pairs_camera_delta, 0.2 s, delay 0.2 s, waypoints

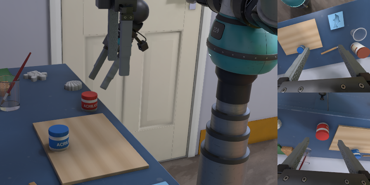R -117 -37 1174, -49 87 8, 46 34 -82, 80. L -38 -58 743, -5 93 37, 28 36 -89, 80. Camera 491, 5 -93 -36

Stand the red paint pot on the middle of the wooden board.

R: position x=-1 y=+3 z=+7 rotation rx=+0.2 ry=+0.2 rz=-0.1 | L: position x=+0 y=+0 z=+1
